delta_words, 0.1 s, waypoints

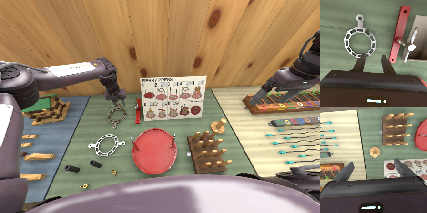R 407 302 265, 0 100 0, -99 0 -10, 110. L -263 548 446, 0 100 0, 100 0 8, 42. Base. Camera 676, 0 79 62, 100 0 0

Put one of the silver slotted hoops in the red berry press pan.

R away 1 L down 70 cw 1 B500500500
